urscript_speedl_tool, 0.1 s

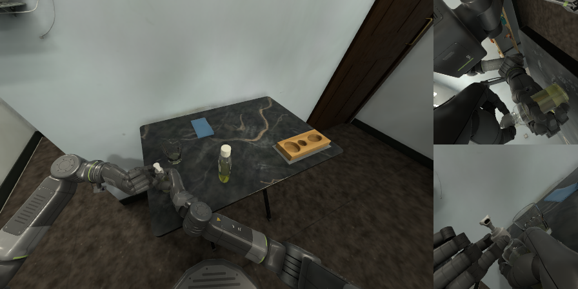R -228 449 268, -98 12 17, 15 -11 98, 0, tips 15 44 121, 20 51 126, 4 48 123, -13 47 121, -27 49 109. L -185 397 254, 81 17 56, -56 0 83, 9, tips 14 -29 124, 15 -63 125, 6 -45 63, -10 -42 56, -22 -41 51. Base. Head -3 37. Camera 510, 1 72 69, 100 -1 0

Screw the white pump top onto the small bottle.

speedl(in_tool([0.000, 0.000, 0.000, 0.00, 0.00, 0.00]), a=5) # right
rq_move(255) # right
set_thumb([0.000, 0.000, 0.000]) # right
set_index([0.000, 0.000, 0.000]) # right
set_middle([0.000, 0.000, 0.000]) # right
set_ring([0.000, 0.000, 0.000]) # right
set_little([0.000, 0.000, 0.000]) # right
speedl(in_tool([-0.007, 0.000, -0.004, -0.01, 0.00, 0.06]), a=5) # left
rq_move(255) # left
set_thumb([-0.005, 0.070, 0.020]) # left
set_index([-0.010, -0.070, 0.020]) # left
set_middle([0.000, 0.000, 0.000]) # left
set_ring([0.000, 0.000, 0.000]) # left
set_little([0.000, 0.000, 0.000]) # left
set_base([0.000, 0.000, 0.00])
set_head([0.00, 0.00])
